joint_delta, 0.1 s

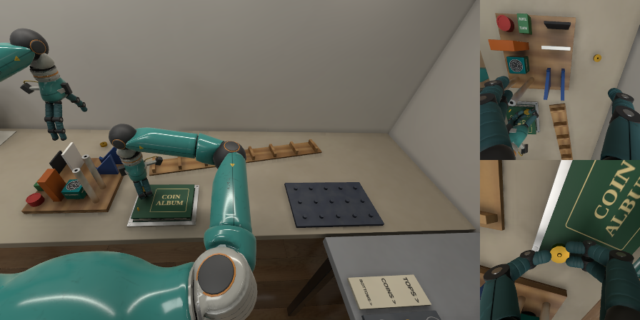R joints 116 34 -68 95 -89 97 60, 465 38 34, 0 -1 -100, -90 -44 1, 19, tips 0 -20 129, 12 16 131, -12 15 131. L joints 141 64 -92 63 -68 103 30, 608 261 219, 0 0 -100, 100 0 0, 126, tips 0 83 140, 12 -82 142, -12 -82 142. Torso joints 350. Base. Camera -32 -229 651, 72 -9 -68, -6 -100 6

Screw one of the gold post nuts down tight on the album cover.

R499501501499498498625485t500515492i500487493m500486492 L500500500499500500499499t500500500i500500500m500500500 B500500500
